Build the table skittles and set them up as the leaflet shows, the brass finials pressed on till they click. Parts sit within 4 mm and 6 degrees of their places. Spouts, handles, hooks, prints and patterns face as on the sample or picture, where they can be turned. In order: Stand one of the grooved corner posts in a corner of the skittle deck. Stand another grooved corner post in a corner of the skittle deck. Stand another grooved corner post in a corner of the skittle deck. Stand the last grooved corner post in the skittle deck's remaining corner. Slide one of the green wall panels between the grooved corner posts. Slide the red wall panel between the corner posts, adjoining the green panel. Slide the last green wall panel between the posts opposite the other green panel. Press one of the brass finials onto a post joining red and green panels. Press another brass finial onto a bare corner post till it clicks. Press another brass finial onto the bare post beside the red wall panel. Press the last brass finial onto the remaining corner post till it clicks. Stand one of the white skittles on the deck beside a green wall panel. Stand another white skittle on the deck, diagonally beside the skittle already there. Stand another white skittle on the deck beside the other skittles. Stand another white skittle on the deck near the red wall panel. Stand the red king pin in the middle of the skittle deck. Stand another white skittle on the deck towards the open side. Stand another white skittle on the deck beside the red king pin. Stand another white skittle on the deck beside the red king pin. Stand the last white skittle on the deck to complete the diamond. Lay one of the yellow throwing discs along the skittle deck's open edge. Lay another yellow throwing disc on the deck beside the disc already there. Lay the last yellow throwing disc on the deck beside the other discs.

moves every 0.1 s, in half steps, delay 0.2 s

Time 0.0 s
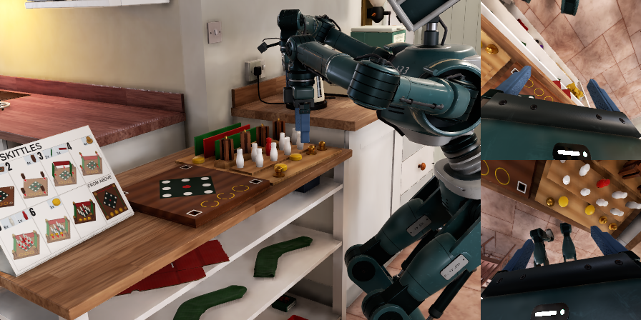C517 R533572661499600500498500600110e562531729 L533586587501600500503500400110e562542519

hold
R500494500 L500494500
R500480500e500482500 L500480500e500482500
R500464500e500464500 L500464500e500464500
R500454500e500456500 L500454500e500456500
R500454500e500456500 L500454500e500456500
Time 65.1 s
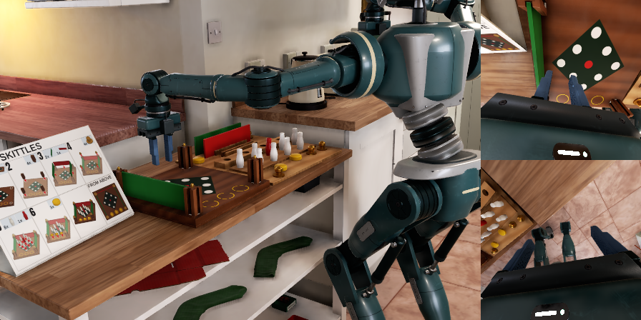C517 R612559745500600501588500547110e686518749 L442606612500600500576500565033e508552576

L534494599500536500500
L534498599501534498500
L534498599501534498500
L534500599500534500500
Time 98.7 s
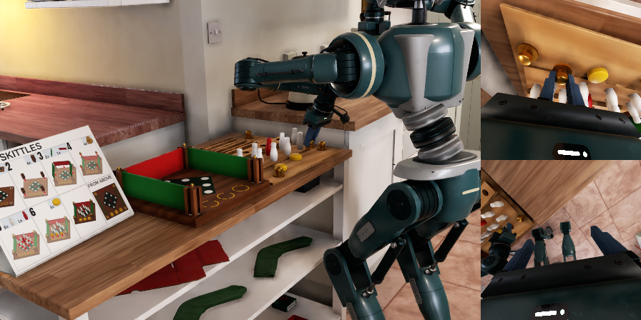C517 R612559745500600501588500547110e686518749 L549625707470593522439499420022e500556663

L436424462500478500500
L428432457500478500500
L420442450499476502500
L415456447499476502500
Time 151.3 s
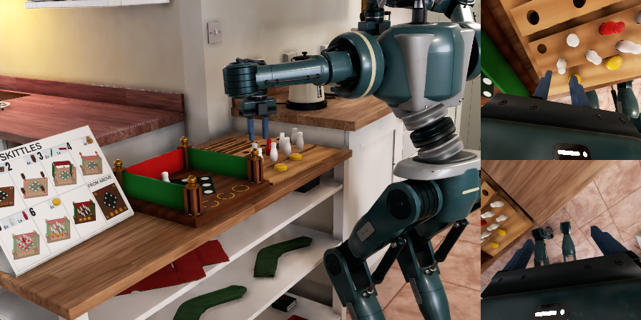C517 R612559745500600501588500548110e686517749 L507611671500600499593500537035e496550597

hold
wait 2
L501520498
L501540498
L500544500
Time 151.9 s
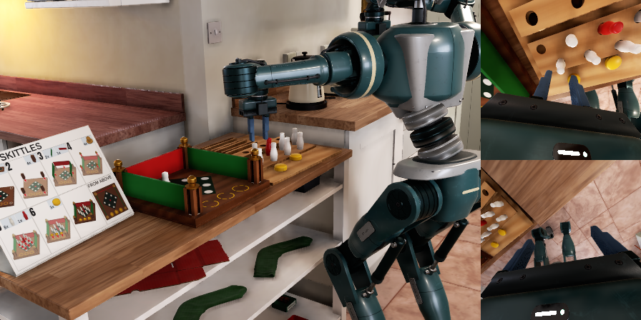C517 R612559745500600501588500548110e686517749 L507611671500600500593500536035e496550597

L500538500
L500528500
L500520500
L500510500
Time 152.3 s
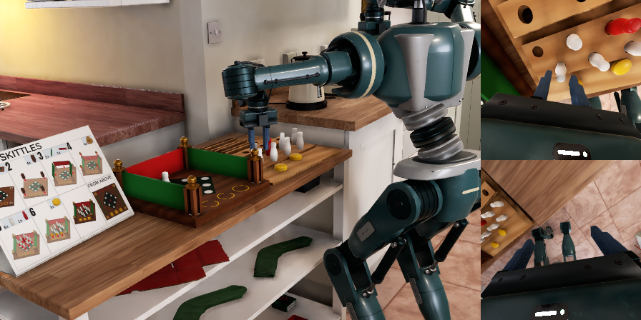C517 R612559745500600501588500548110e686517749 L507621671500600499593500536035e495552598

hold
L500500500
hold
hold
L500500500500498500477
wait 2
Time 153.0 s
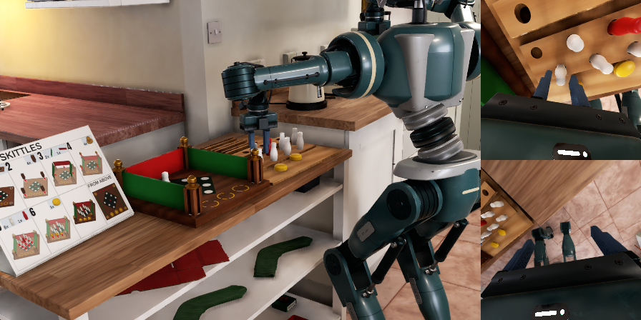C517 R612559745500600501588500547110e686517749 L507622671500600499593500536034e495552598

hold
hold
hold
L500496500500502500494
L500490500
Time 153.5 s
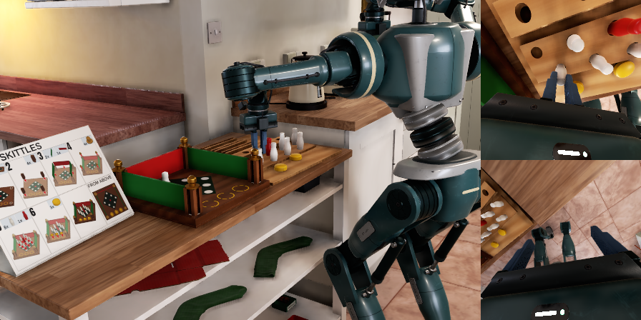C517 R612559745500600501588500548110e686517749 L507622671500600499593500537016e495552598

L500478500
L500466500
L497464498
L491468495
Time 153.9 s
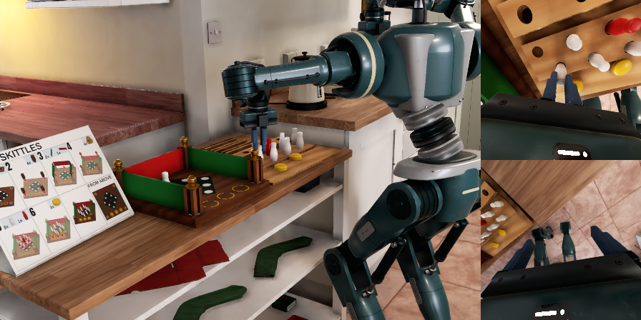C517 R612559745500600501588500548110e686517749 L507617671500600499593500536016e496551598

L480460486500498500500
L466444475
L451436461
L437440453500498500500
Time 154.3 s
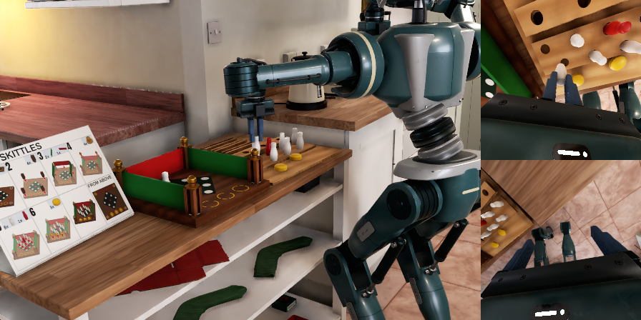C517 R612559745500600501588500548110e686517749 L503608668500600500593500537016e497548593

L429450448
L423462445e522496459
L420474443500498500500e522498467
L416484441
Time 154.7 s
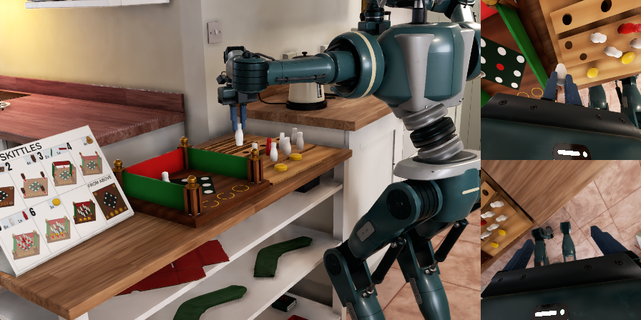C517 R612559745500600501588500547110e686518749 L488596656500600500593500538016e503545583

L416494438497498501500
L418498439
L416500441499498502500
L415504440
